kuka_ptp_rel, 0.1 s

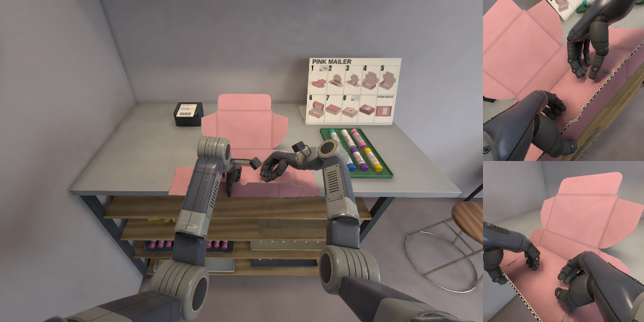R joints 2 48 8 51 43 -79 -16, 639 -85 882, -21 60 -77, 94 34 1, 14, tips 15 32 125, 21 62 125, 4 61 125, -13 65 123, -29 62 110. L joints -25 46 13 68 -8 -84 -2, 602 30 872, -13 3 -99, -96 25 14, 57, tips 15 -9 124, 21 -83 125, 4 -79 125, -12 -76 122, -28 -78 109. Torso joints 559. Base. Head 0 42. Camera 113 0 1427, 74 0 -67, 0 -100 0

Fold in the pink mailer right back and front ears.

R: PTP_REL {A1 0.49, A2 1.04, A3 -0.71, A4 2.27, A5 -1.99, A6 -1.67, A7 3.04}
R: GRIP(57.2)
R: SET_thumb({thumb_x 0.0, thumb_y -8.7, thumb_z -0.4})
R: SET_index({index_x 0.0, index_y 8.4, index_z 0.0})
R: SET_middle({middle_x 0.0, middle_y 7.4, middle_z 0.0})
R: SET_ring({ring_x 0.7, ring_y 6.9, ring_z -1.7})
R: SET_little({little_x 0.2, little_y 9.2, little_z -1.0})
L: PTP_REL {A1 -0.06, A2 -0.11, A3 -0.01, A4 0.27, A5 -0.01, A6 -0.11, A7 0.02}
L: GRIP(54.1)
L: SET_thumb({thumb_x 0.0, thumb_y 1.1, thumb_z -0.1})
L: SET_index({index_x 0.0, index_y -1.3, index_z -0.3})
L: SET_middle({middle_x 0.0, middle_y -1.1, middle_z 0.0})
